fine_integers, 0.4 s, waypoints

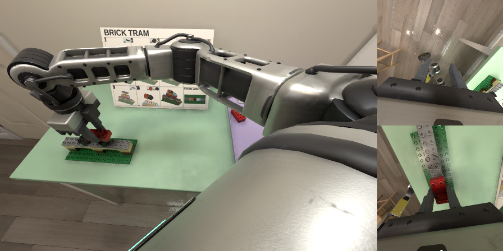R 457 31 105, 0 -1 -100, 75 -66 0, 30. L 279 400 171, 0 0 -100, 88 -48 0, 46. Base. Head -37 53. Camera 99 -45 459, 48 -37 -80, -60 -80 0
45656,3073,10465,28611,12861,-26,3029,27926,40005,17108,27028,15990,69,4629,0,0,0,-6495,9203

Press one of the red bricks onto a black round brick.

45427,3242,9542,28609,12861,-26,0,27925,40003,17108,27043,16003,24,4629,-17,-2,2,-6367,9203
